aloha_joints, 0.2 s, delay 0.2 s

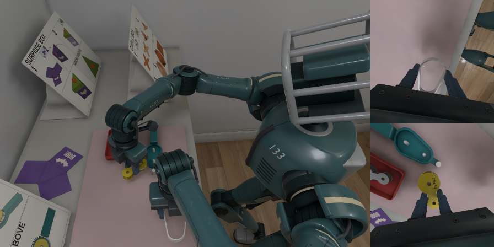R joints 99 5 -82 66 -86 102 12, 513 14 929, 0 0 -100, -77 64 0, 24. L joints 127 44 -109 115 -63 86 -19, 379 163 942, -1 -1 -100, -100 -8 1, 58. Torso joints 249. Base. Camera 367 462 1580, -2 -70 -71, -100 0 2
[2.219, 0.766, -1.910, 2.012, -1.094, 1.500, -0.338, 0.53, 1.722, 0.086, -1.424, 1.144, -1.497, 1.774, 0.202, 0.22, 0.249, 0.000, 0.000, 0.000]

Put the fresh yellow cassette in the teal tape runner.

[2.221, 0.764, -1.908, 2.010, -1.091, 1.504, -0.338, 0.44, 1.740, 0.312, -1.448, 1.458, -1.420, 1.755, -0.194, 0.01, 0.248, 0.000, 0.000, 0.000]
